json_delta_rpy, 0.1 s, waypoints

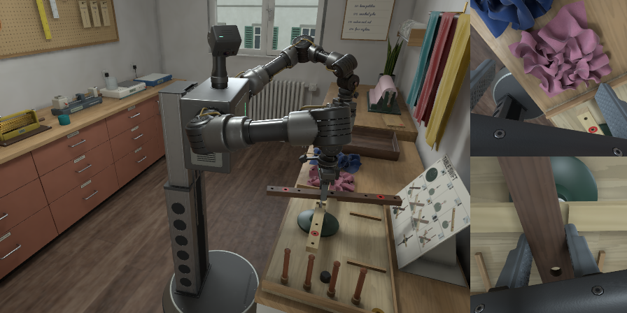R 467 -104 158, 1 0 -100, -7 100 0, 36. L 551 349 272, 0 0 -100, 61 -79 0, 110. Base. Camera 353 -1089 789, -19 87 -45, 98 22 0

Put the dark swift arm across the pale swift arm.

{"right": {"position": {"x": -32.6, "y": 13.6, "z": -20.4}, "rotation": {"roll": -0.2, "pitch": 0.5, "yaw": -11.0}, "grip": 0.23}, "left": {"position": {"x": -0.7, "y": 0.5, "z": -0.2}, "rotation": {"roll": 0.0, "pitch": -0.1, "yaw": 0.0}}}
